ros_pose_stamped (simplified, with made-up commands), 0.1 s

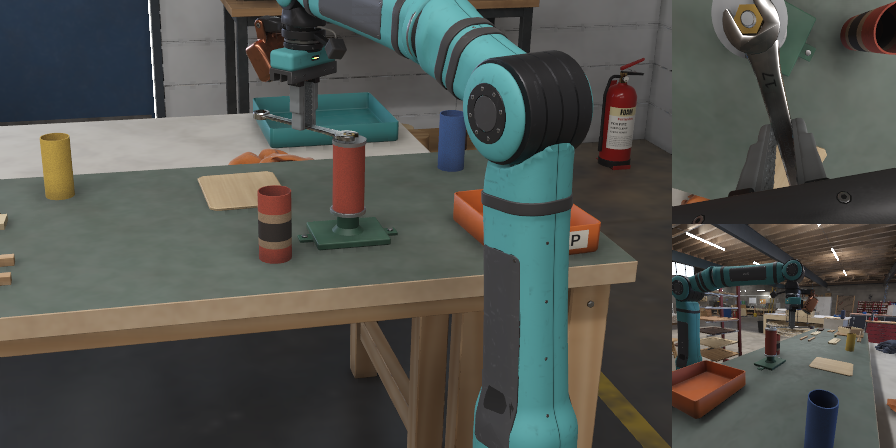R 580 275 1080, -1 0 -100, -75 66 1, 17. Camera -1025 277 1537, 93 -3 -37, -3 -100 1
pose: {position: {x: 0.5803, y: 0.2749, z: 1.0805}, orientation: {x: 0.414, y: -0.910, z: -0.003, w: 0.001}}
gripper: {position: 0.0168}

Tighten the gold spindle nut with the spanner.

pose: {position: {x: 0.5933, y: 0.2622, z: 1.0806}, orientation: {x: 0.329, y: -0.944, z: 0.002, w: 0.001}}
gripper: {position: 0.0000}
